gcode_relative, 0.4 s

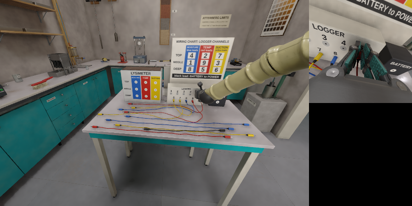R 988 -233 968, 95 -3 -32, -3 -100 1, 12. Base. Camera 139 9 1319, 88 9 -47, 10 -99 0

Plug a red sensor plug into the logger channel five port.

G91 G1 X-9.2 Y0.1 Z-0.1 A0.4 B0.5 C-0.3 S0.0
